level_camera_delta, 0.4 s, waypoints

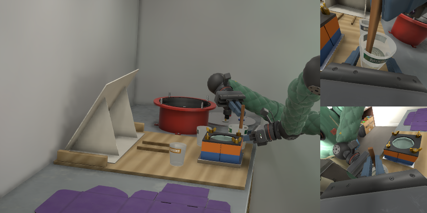R 335 423 1984, 36 38 -85, -92 0 -39, 11. L 328 525 1993, -89 32 31, 33 0 94, 68. Base. Camera 576, 1 21 98, 100 -7 0

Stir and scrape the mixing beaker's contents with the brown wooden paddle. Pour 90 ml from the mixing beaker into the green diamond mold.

R475500556500500500489 L501500500500500500496 B500500500
